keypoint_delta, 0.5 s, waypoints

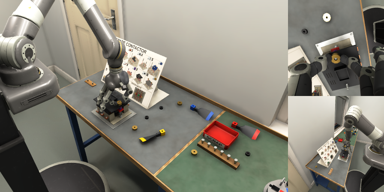R -135 712 908, 0 100 0, -92 0 -39, 20, tips 0 -23 176, 30 99 175, 0 20 178, -30 99 175. Base. Camera 831, -1 60 80, 100 1 0

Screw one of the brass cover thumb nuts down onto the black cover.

R499500501489500479512499518t500510497i500500500m500486494r500500500 B500500500
